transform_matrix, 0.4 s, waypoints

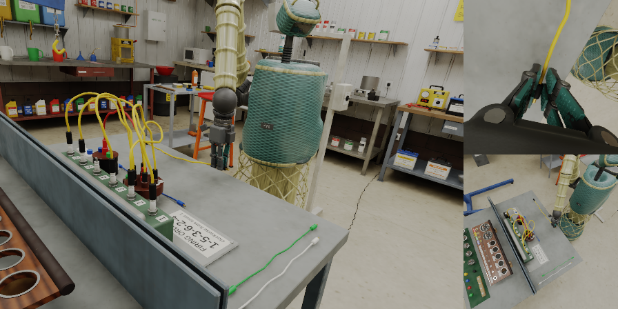R 571 -53 63, -2 0 -100, -98 20 2, 12. Base. Camera 1486 367 467, -87 -36 -34, -41 91 11
matrix: -0.198 -0.980 -0.019 0.571 -0.980 0.198 0.002 -0.053 0.002 0.019 -1.000 0.063; gripper: 0.012
base: 0.000 0.000 0.000

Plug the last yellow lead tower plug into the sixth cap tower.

matrix: 0.259 -0.961 -0.096 0.599 -0.965 -0.253 -0.069 -0.059 0.041 0.111 -0.993 0.091; gripper: 0.000
